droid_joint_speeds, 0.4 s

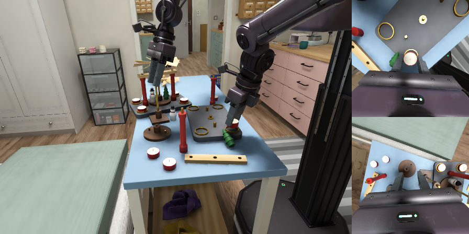R joints 94 10 -103 74 -64 -6 130, 628 25 1008, 31 14 -94, 40 -91 0, 38. L joints 79 47 -113 123 -50 -30 106, 378 102 885, 17 -20 -97, -77 -64 0, 37. Torso joints 818. Base. Camera 595 684 1193, -5 -90 -44, -100 7 -4

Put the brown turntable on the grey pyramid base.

[-0.43, -0.35, -0.13, -0.50, 0.26, -0.19, -0.04, 0.66, -0.04, -0.03, -0.01, -0.03, 0.04, -0.03, -0.02, 0.70, -0.002, 0.000, 0.000, 0.000]
